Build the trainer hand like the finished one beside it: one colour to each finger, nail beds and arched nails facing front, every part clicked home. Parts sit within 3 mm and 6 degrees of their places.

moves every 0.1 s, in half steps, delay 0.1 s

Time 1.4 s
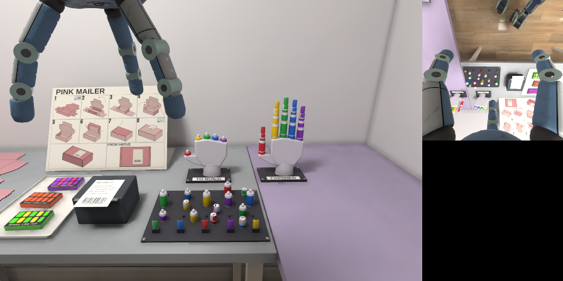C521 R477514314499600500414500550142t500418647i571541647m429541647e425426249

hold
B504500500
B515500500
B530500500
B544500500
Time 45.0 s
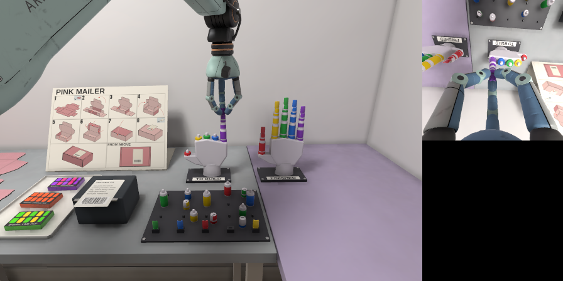C521 R510545424500600500411500545019t500482646i514508646m484509646e475464347

Rm495503500
Ri502501501
hold
R500494500
R500482500
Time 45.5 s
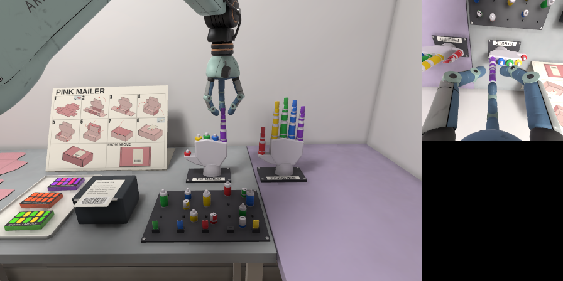C521 R510545424500600500411500545030t500477646i520512647m480511646e475464347

R500472500
R500464500
R500466487500502500500
R498472463500506500500
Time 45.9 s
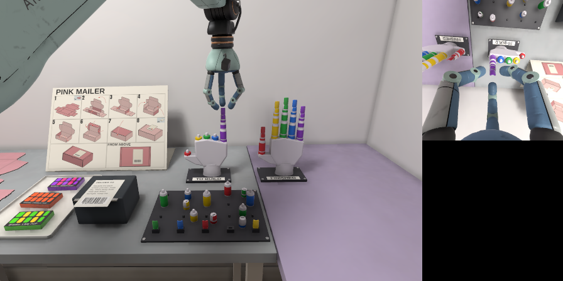C521 R510539424500600500411500545030t500477646i520512647m480511646e474461345

R503492438500512500500
R509522421500520500500
R518552420500528500500
R524572430500532500500
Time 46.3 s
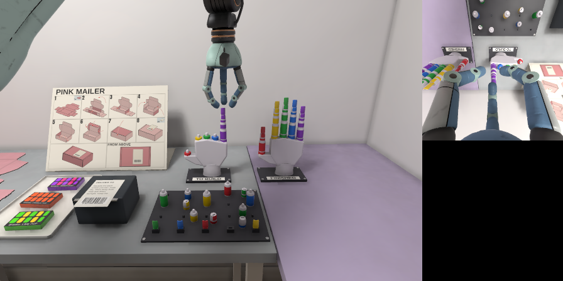C521 R511540410500600500417500555030t500477646i520512647m480511646e473451335

R530584439499534502500
R533590445499536502500
R534590448500536500500
R532588446500534500500
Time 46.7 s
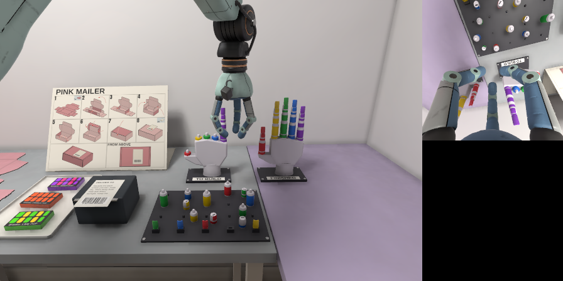C521 R518559397500600500434500575030t500477646i520512647m480511646e478452334

R530586449500530500500
R529580454500524500500
R521566463498514499500
R514552476498508499500
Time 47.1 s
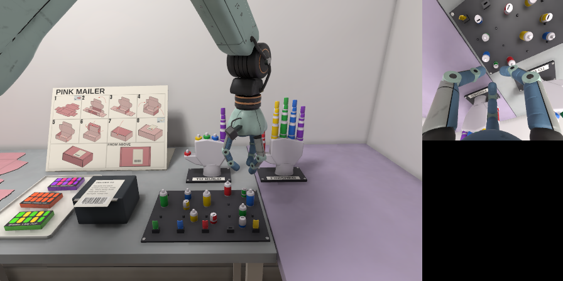C521 R524577386499600500451500587030t500477646i520512647m480511646e484457335

R507532488
hold
hold
hold
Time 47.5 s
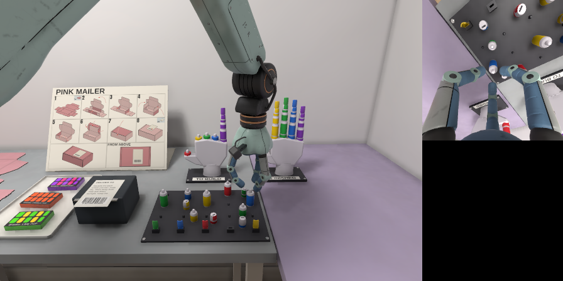C521 R525582384500600500453500588030t500477646i520512647m480511646e486459336

hold
hold
R500514500
R500530500
R499534502
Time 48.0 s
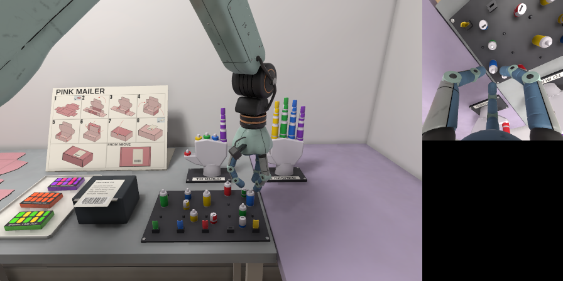C521 R525584384500600500452500588030t500477646i520512647m480511646e487461337

R499526502
R500518500
R500510500
R500504500
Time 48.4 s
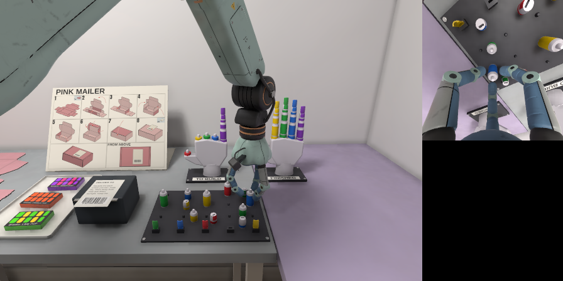C521 R525589384500600500452500588030t500477646i520512647m480511646e488463338

hold
hold
Rt500504500i496497500m504498500
hold
Rt500504500i495497500
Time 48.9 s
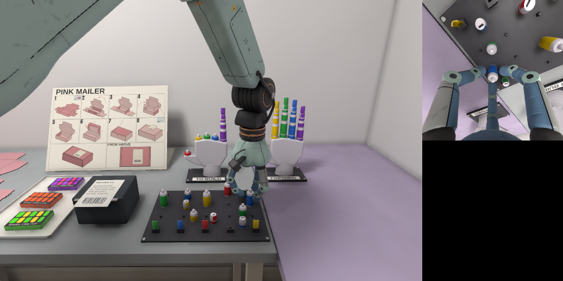C521 R525590384500600500452500588027t500479646i518511647m481511646e488463338

Rt500504500i495497500m504498500
Rt500504500i495498500
Rt500504500i495497499m504498500
Rt500504500i499500499m500501500
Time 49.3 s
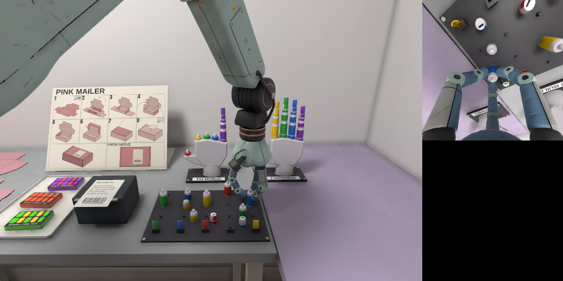C521 R525590384500600500452500588017t500484646i514508647m484509647e488463338

Rt500501499i497498498m502499499
Rt500504498i493496496m507496497
Rt500506496i488493494m511493494
R500498500t500508496i488493494m512494494
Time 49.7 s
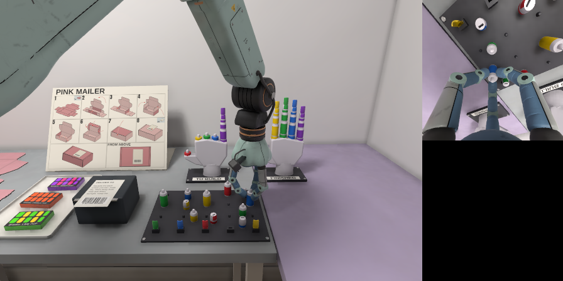C521 R525590384500600500452500588015t500485646i513507646m485508646e488463338

R500486500
R499468502
R491450511i489495495
R483436522
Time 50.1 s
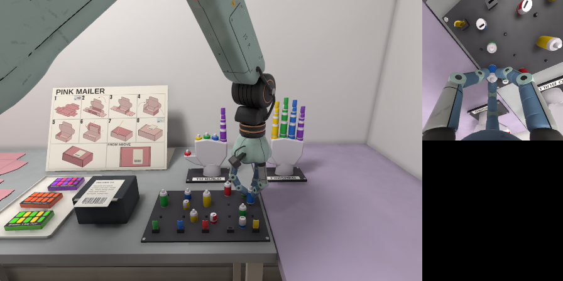C521 R525585384500600500452500588014t500485646i512507646m485508646e486460337

R473422535
R465412541
R461408546
R462406549
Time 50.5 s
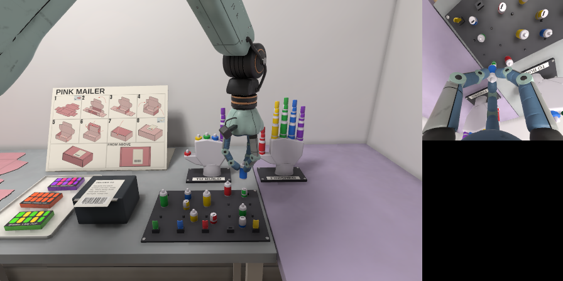C521 R519568392500600500452500588014t500485646i512507646m485508646e478453334

R462406549
R462408549502500501500
R462410549
R462410552
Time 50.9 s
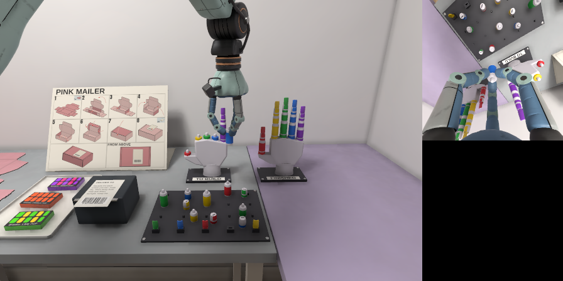C521 R510547403500600500452500588014t500485646i512507646m485508646e472449333

R467420561
R473438573
R484486579
R496540573
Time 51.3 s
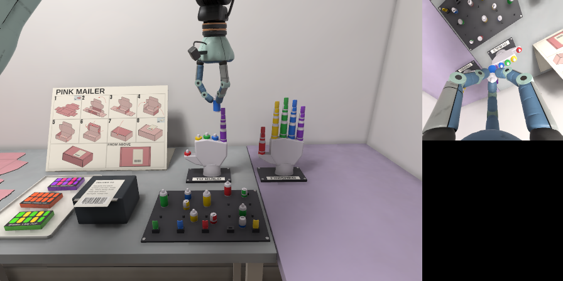C521 R504532417500600500452500588014t500485646i512507646m485508646e470454340

R501576547
R502584520
R502570504
R502550501
